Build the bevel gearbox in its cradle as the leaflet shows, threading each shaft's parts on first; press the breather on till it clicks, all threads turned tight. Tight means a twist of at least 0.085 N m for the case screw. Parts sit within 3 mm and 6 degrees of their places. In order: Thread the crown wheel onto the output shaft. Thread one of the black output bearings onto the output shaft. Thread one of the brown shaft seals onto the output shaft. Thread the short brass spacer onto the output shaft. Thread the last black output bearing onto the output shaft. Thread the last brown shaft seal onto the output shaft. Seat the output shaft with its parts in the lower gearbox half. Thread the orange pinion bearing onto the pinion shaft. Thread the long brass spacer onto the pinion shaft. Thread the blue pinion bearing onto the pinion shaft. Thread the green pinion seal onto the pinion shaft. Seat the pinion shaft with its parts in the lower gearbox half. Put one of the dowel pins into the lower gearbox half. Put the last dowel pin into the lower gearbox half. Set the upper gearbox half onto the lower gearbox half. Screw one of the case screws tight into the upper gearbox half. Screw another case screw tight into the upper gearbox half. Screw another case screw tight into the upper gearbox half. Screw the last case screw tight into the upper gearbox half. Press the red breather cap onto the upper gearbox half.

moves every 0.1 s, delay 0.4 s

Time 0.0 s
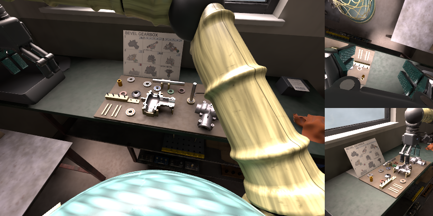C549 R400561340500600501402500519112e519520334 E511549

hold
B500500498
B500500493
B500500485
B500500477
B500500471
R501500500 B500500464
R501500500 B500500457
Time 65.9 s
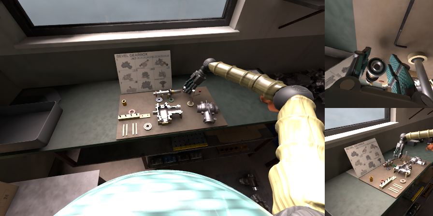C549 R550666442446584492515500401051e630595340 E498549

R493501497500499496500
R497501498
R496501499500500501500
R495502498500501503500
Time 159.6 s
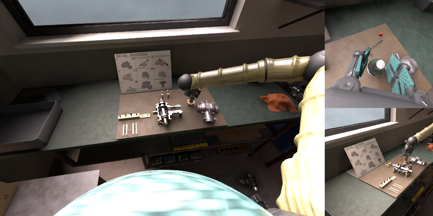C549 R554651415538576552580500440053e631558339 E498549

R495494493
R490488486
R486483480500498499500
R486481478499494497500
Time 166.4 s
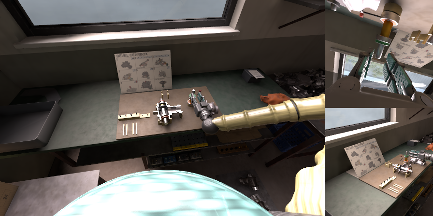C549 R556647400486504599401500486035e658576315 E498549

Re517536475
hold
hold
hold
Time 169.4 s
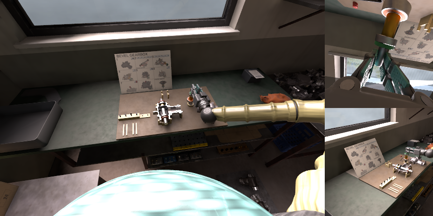C549 R554638412486505599402487486018e661581312 E498549

R490500485495502526500
R489507483495501527500
R488511483495501527500
R487517483495502527500
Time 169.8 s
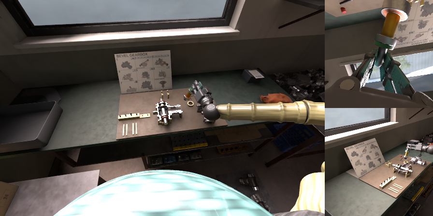C549 R555630408485506599414450490018e664581306 E498549

R487520484495502527500
R487524484495501526500
R487525485495501525500e496526499
R489522488496501522500
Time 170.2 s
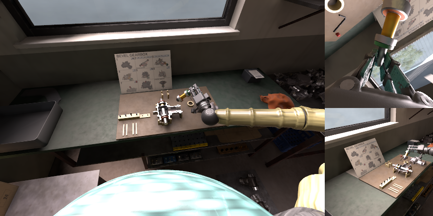C549 R550633402484508598440420497018e665588305 E498549

R491518491497501518500
R493512493497500513500
R495506495498500508500
R498501498
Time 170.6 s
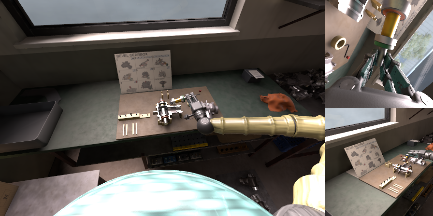C549 R545644395483509598476403504018e662599305 E498549

hold
R500499499500500502500
hold
R499500499
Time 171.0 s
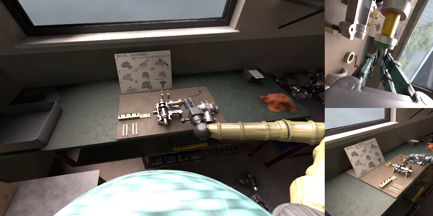C549 R542651392482509598494401508018e661604306 E498549

R498511499500500503500
R498522499500501504500
R499520499500501505500
R499511500500500505500
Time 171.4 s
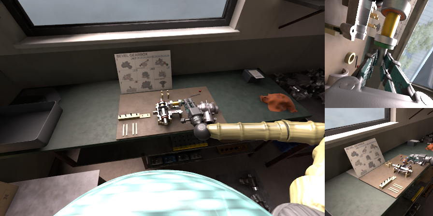C549 R542651392482509598495400509018e661605306 E498549

R498507499
R497506499500500503500
R497505499
R498504499e499505499
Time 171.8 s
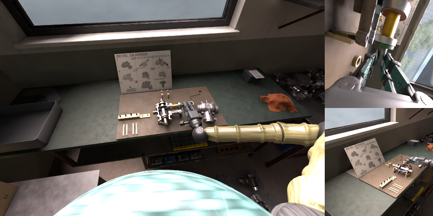C549 R541658392483509598499400509018e659609306 E498549

R499502499500500501500e500504498
R500500499500500500500e500502499
R501499500500500499500e500499500
R501498500501500498500e501499499
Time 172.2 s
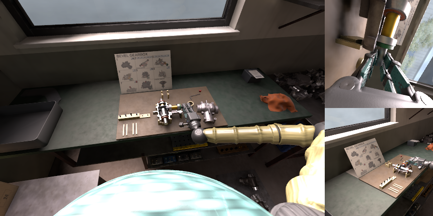C549 R541662392482509598501400509018e658611307 E498549

R501498500501500498500
R500499500500500497513
R500499500500500497500
R500500500
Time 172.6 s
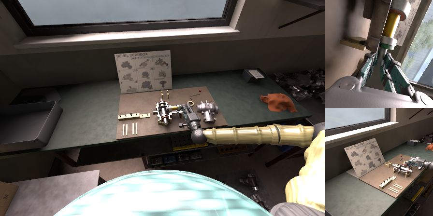C549 R541663392482509598499400509018e658611307 E498549

hold
R500500500499500501500
R499499500493500501500
R499499501486499500507
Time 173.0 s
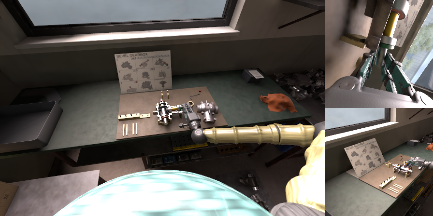C549 R541662392482509598493401508030e658611308 E498549

R499499501480498500500
R500499500475498500508
R500498500473497500500e505467503
R499498501474497500500
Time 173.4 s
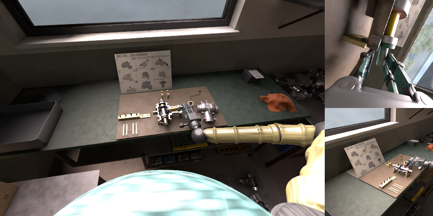C549 R541663392483513598494401513032e658609307 E498549

R499498501474497500505
R499498501474497500500
R499498501475497500500e495468511
R500498501475497500504
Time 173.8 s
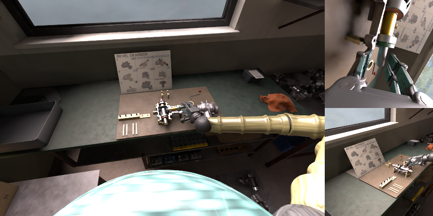C549 R541662392479545587493411545043e661597308 E498549

R500499501475498499500
R500499502475498499500
R498499501474497501500e489498514
R497498501473497503500
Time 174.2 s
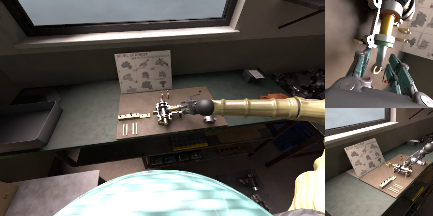C549 R541662393476574563491434574048e660582312 E498549

R497499500474498504500e486504516
R495497501478498503500
R496498499484499502500
R498499500
